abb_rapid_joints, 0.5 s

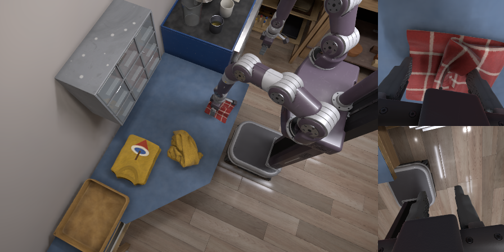R joints 30 36 33 111 -27 0 -3, 315 -336 923, 1 0 -100, 0 -100 0, 44. L joints -17 78 11 82 0 9 12, 435 70 780, -1 0 -100, -9 -100 0, 90. Torso joints 839. Base. Camera 369 620 1957, 14 -30 -94, -91 -42 0
T_ROB_R: MoveAbsJ [30.1,35.8,32.5,111.3,-26.9,-0.3,-3.1], vmax, fine, tool0;
T_ROB_R: g_MoveTo 43.9;
T_ROB_L: MoveAbsJ [-17.5,77.6,10.7,82.5,0.2,9.4,12.2], vmax, fine, tool0;
T_ROB_L: g_MoveTo 90.2;
Set_torso [839.1];
Set_base [0.0,0.0,0.0];

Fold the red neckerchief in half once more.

T_ROB_L: MoveAbsJ [-14.0,77.0,11.3,83.2,-0.1,8.6,9.0], vmax, fine, tool0;
